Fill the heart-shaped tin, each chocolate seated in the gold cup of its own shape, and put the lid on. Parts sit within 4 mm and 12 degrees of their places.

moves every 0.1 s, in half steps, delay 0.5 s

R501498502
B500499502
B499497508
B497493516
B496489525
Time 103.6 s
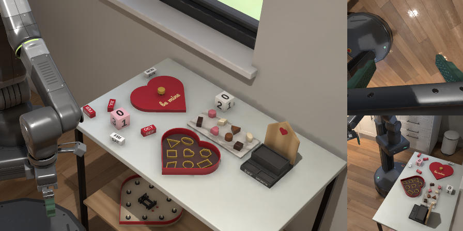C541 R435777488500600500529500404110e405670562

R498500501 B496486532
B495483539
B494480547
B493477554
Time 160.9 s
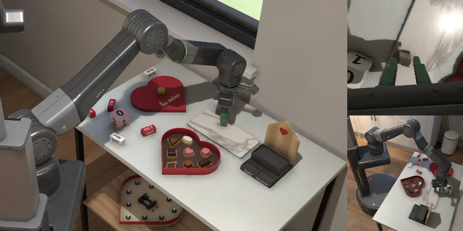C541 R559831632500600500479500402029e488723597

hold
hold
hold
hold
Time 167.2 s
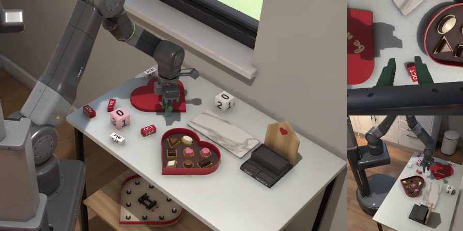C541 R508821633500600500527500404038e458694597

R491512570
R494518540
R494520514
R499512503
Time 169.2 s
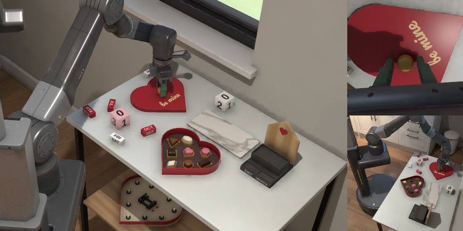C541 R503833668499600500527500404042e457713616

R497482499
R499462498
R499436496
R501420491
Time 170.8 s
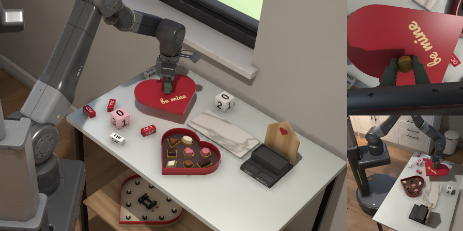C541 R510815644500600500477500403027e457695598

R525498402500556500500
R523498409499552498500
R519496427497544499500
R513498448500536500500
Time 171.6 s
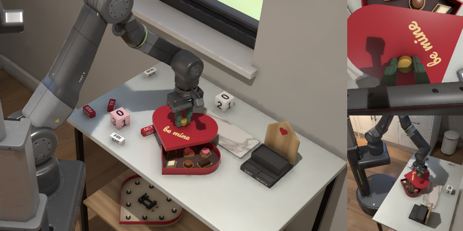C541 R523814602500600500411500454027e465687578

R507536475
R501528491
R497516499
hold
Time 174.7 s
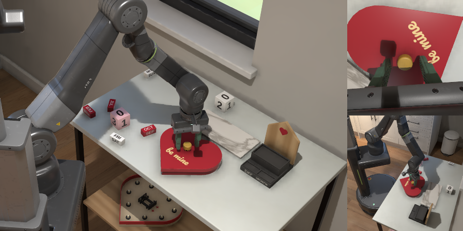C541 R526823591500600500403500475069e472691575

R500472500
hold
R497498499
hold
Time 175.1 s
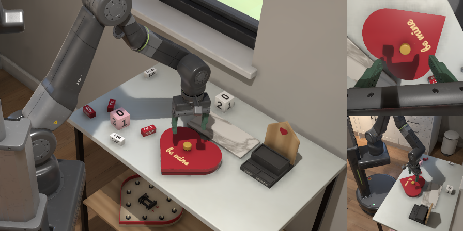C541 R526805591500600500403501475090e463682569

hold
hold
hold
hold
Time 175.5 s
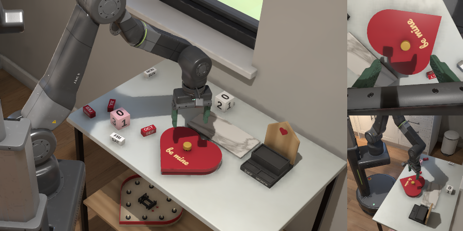C541 R526802591500600500403500475090e461681568

hold
hold
hold
hold
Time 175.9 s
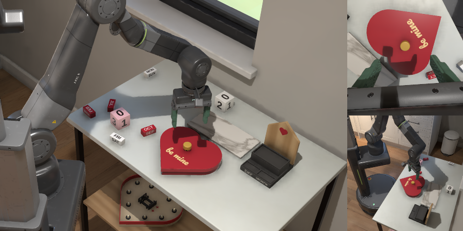C541 R526802591500600500403500475090e461681568

hold
hold
hold
hold
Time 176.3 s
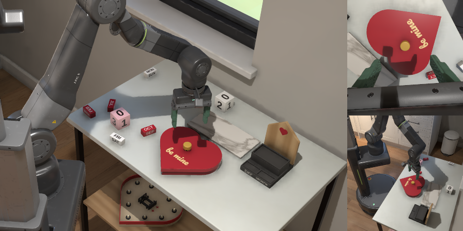C541 R526802591500600500403500475090e461681568

done
